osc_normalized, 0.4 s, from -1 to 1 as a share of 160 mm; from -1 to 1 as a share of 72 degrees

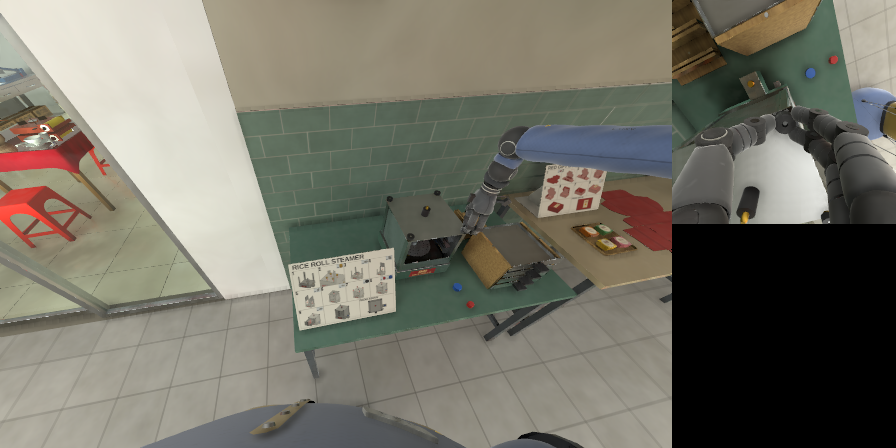R 815 -467 317, 0 1 -100, -98 18 0, 17, tips 0 -22 176, 15 18 178, -15 17 178. Base. Camera 140 -2 974, 70 7 -72, 10 -100 -1

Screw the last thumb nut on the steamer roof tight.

[-0.002, 0.002, 0.000, 0.001, 0.005, -0.586, 0.97, 0.000, 0.000, 0.000, 0.000, 0.000, 0.000, 0.000, 0.000, 0.000, 0.000, 0.000, 0.000]
